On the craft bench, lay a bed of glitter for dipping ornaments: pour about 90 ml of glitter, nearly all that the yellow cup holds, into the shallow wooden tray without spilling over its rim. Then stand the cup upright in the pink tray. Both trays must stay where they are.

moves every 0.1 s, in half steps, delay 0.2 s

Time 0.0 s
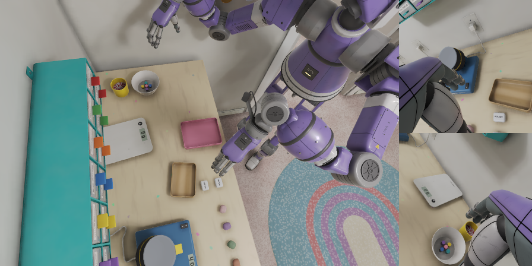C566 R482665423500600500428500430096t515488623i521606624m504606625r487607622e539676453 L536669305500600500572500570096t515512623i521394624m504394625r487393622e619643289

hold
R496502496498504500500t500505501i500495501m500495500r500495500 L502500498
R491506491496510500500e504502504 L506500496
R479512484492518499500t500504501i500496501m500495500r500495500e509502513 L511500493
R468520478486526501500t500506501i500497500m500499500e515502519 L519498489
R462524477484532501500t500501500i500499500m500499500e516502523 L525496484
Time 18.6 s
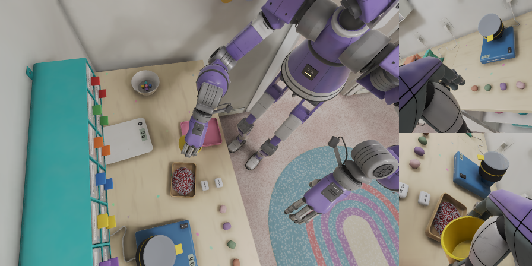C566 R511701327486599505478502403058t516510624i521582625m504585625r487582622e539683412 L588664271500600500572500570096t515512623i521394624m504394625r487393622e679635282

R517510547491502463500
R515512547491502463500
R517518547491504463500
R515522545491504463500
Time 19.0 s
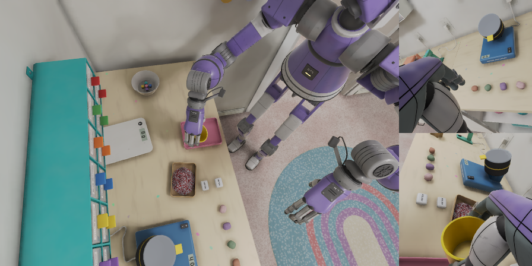C566 R516702338514599498476501403058t516510624i521582625m504585625r487582622e542686421 L588664271500600500572500570096t515512623i521394624m504394625r487393622e679635282

R513530539491502463500
R512536535491502463500
R508544529491504463500
R505550520490504465500
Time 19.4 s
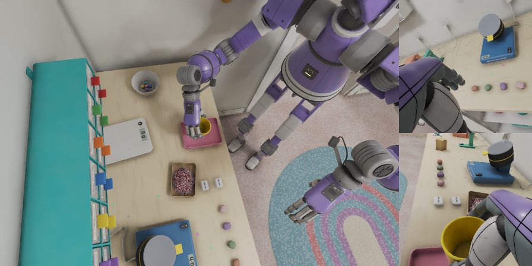C566 R520707347541591489474500403058t516510624i521582625m504585625r487582622e546689430 L588664271500600500572500570096t515512623i521394624m504394625r487393622e679635282

R503554512494502475500
R502554506497500486500
R500546502
R500534502
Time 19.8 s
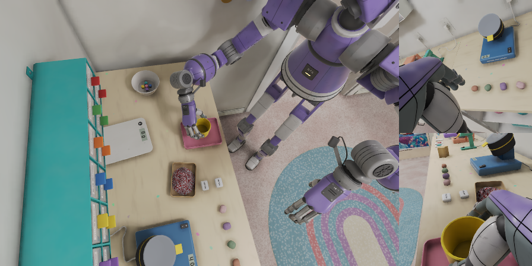C566 R522718351560578483472500404058t516510624i521582625m504585625r487582622e551691432 L588664271500600500572500570096t515512623i521394624m504394625r487393622e679635282

R500520502
R500512500
hold
hold
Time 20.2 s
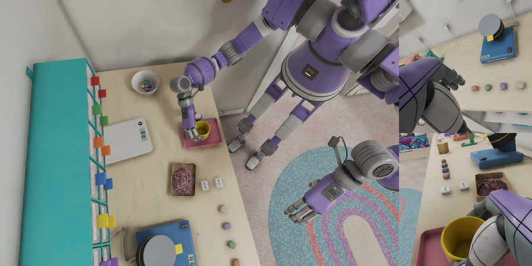C566 R522725351561577483473500404058t516510624i521582625m504585625r487582622e552692432 L588664271500600500572500570096t515512623i521394624m504394625r487393622e679635282

Rt500516499i500491500m500494500r500498500
Rt500505500i500497500m500498500r500499500
Rt500499500i500501500m500501500r500501500
R500502500t500499500r500502500
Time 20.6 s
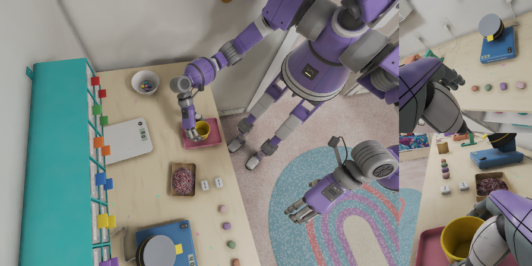C566 R522725351561578483473500404059t516509624i521582625m504585625r487582622e552692431 L588664271500600500572500570096t515512623i521394624m504394625r487393622e679635282

Rt500499500i500502500m500502500r500502500
Rt500498500i500503500m500503500r500503500
Rt500495500i500507500m500506500r500507500
Rt499490500i500511500m500510500r500512500
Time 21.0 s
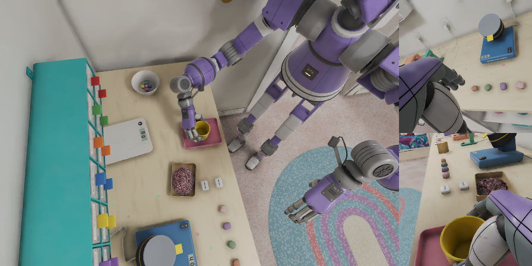C566 R522725351561578483473501404063t516507624i521584625m504587625r487584622e552692431 L588665271500600500572500570096t515512623i521394624m504394625r487393622e679635282

Ri500510500r500511500
Rm500504500r500506500
hold
hold
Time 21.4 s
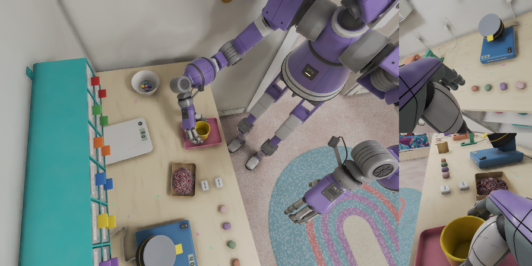C566 R522725351561578483473501404084t515497624i521596625m503597625r487597622e552692431 L588664271500600500572500570096t515512623i521394624m504394625r487393622e679635282

R500498500
R496490502
R490478503
R482460505
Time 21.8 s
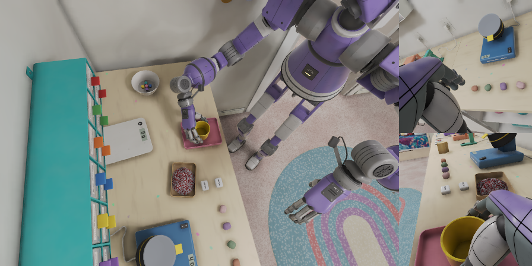C566 R522725351561578483473501404085t515496624i521597625m503597625r487597622e552692431 L588664271500600500572500570096t515512623i521394624m504394625r487393622e679635282

R473444508
R465436510
R457430511
R453432513
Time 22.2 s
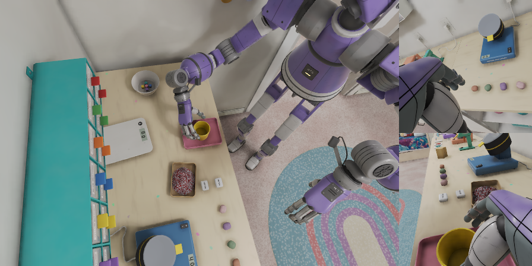C566 R517715352561578483472501404085t515496624i521597625m503597625r487597622e549690432 L588664271500600500572500570096t515512623i521394624m504394625r487393622e679635282

R453434515e463474489
R465452512
R475468506
R488486503
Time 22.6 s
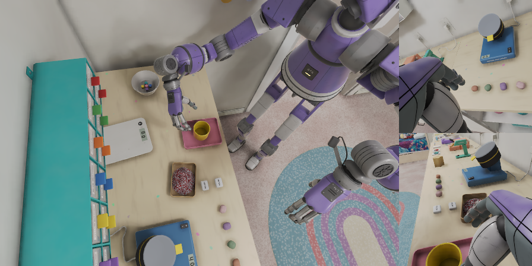C566 R507700355561578483472500404085t515496624i521597625m503597625r487597622e540684430 L588665271500600500572500570096t515512623i521394624m504394625r487393622e679635282

hold
hold
R500500500
hold
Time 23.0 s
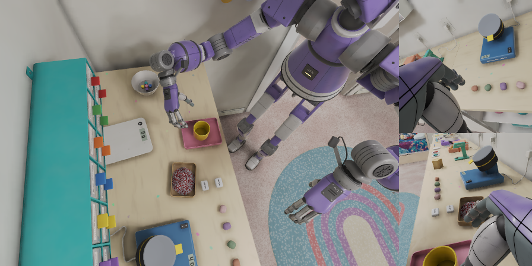C566 R505697356561578483473501404085t515496624i521597625m503597625r487597622e537682430 L588665271500600500572500570096t515512623i521394624m504394625r487393622e679635282

hold
hold
hold
hold
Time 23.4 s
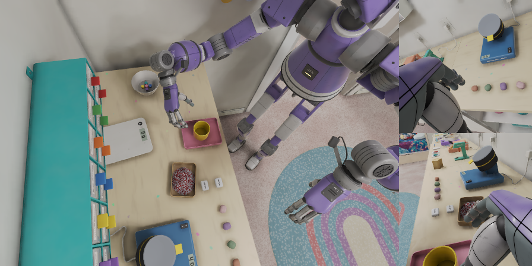C566 R505697356561578483473501404085t515496624i521597625m503597625r487597622e537682430 L588664271500600500572500570096t515512623i521394624m504394625r487393622e679635282

hold
hold
hold
hold
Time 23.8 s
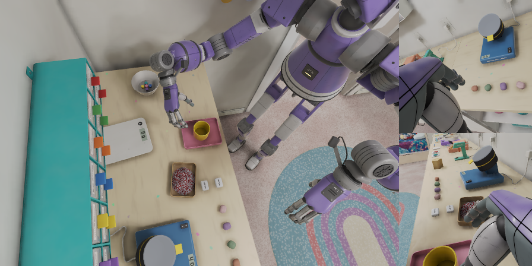C566 R505697356561578483473501404085t515496624i521597625m503597625r487597622e537682430 L588664271500600500572500570096t515512623i521394624m504394625r487393622e679635282

hold
hold
hold
hold
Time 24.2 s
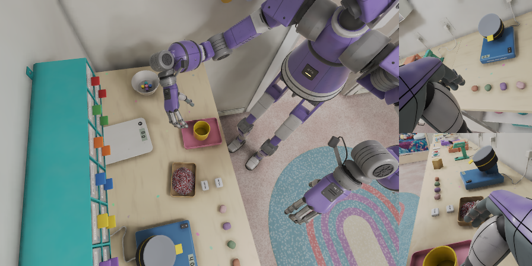C566 R505697356561578483473501404085t515496624i521597625m503597625r487597622e537682430 L588664271500600500572500570096t515512623i521394624m504394625r487393622e679635282

hold
hold
hold
hold
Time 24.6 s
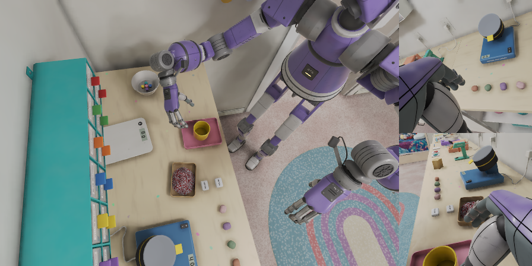C566 R505697356561578483473501404085t515496624i521597625m503597625r487597622e537682430 L588664271500600500572500570096t515512623i521394624m504394625r487393622e679635282

done
